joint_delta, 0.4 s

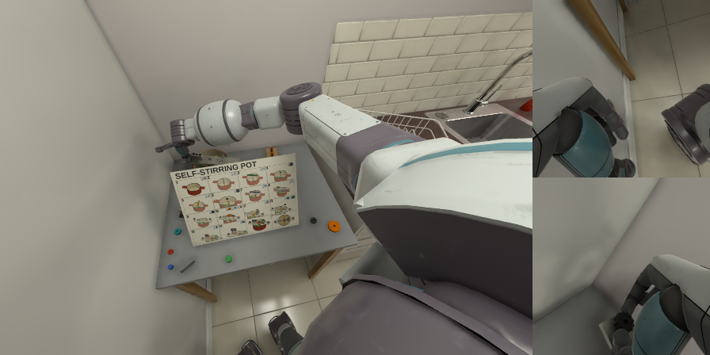R joints 84 29 -98 75 41 -53 73, 861 -108 888, 4 1 -100, 100 -8 4, 10, tips 24 36 133, 26 78 135, 9 54 85. L joints -37 18 -9 114 2 -55 19, 79 221 561, -45 -1 -89, -89 0 45, 30, tips 21 -33 153, 30 -83 154, 6 -83 155. Torso joints 558. Base. Head -36 51. Camera 104 -45 1532, 51 -37 -78, -59 -81 0

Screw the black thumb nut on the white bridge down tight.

R500500500500500500500504t495498500i505503500m500500505 L500500500500500500500501t500500500i500499500m500500500 B500500500
